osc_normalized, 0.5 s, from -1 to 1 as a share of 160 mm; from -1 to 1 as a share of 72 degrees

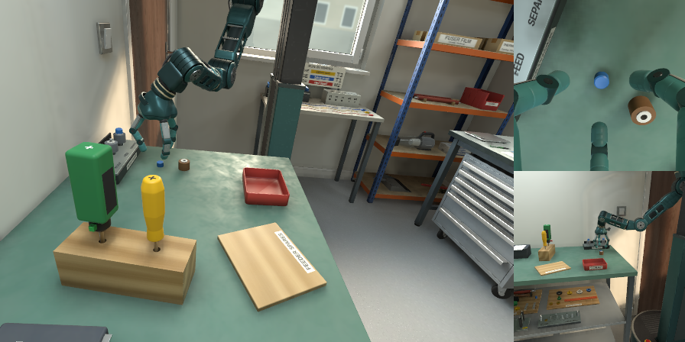R 313 472 56, 0 0 -100, -100 0 0, 65, tips 0 -41 152, 36 21 152, -36 21 152. Base. Camera 150 1226 393, -14 -88 -45, -99 9 13

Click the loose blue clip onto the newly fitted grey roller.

[-0.011, 0.000, -0.084, 0.000, 0.000, 0.000, 0.20, 0.000, 0.028, 0.000, -0.030, -0.021, 0.000, 0.033, -0.017, 0.000, 0.000, 0.000, 0.000]
